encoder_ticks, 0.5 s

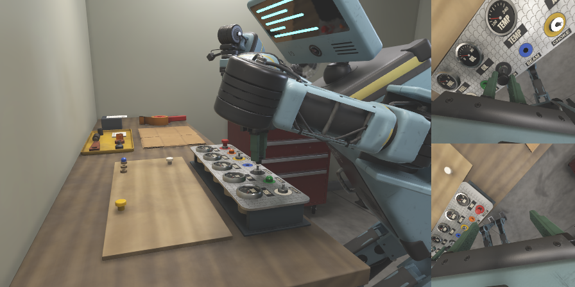R joints 157 57 -87 102 -65 115 -117, 448 -324 1077, 0 0 -100, -22 -98 0, 110. L joints 140 23 -84 124 109 -92 67, 352 52 931, 0 1 -100, -57 -82 -1, 24. Torso joints 296. Base. Camera 398 831 1152, 9 -97 -24, -100 -9 0
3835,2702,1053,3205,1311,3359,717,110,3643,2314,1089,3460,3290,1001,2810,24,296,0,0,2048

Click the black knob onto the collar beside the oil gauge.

3835,2702,1053,3205,1310,3359,717,110,3620,2314,1072,3468,3257,1018,2814,0,296,0,0,2048
